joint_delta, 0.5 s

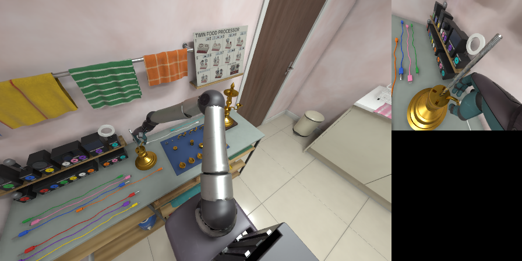R joints 29 59 52 88 -27 24 -25, 623 146 986, -6 9 -99, 71 70 2, 24, tips 15 28 125, 24 66 125, 6 66 126, -10 41 66, -21 39 59. Torso joints 770. Base. Camera 11 113 1655, 58 -35 -74, -52 -86 0

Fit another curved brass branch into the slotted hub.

R529460518504520529510499t500500500i500501500m500501500r500500500l500500499 B500500500
